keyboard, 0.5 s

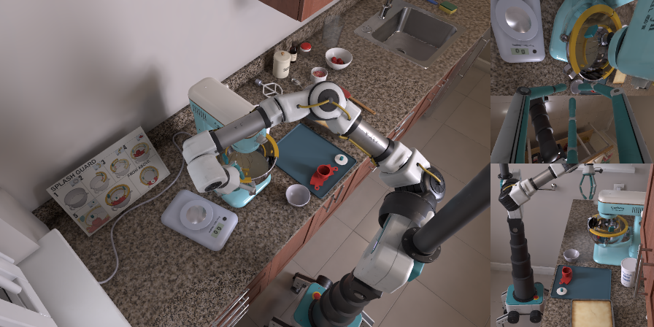R -12 962 570, 30 86 41, 78 -47 42, 28, tips 0 -21 199, 17 11 199, -17 10 199. Base. Camera 1296, 0 83 56, 100 0 0

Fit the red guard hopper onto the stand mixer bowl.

> d4 s4 e1
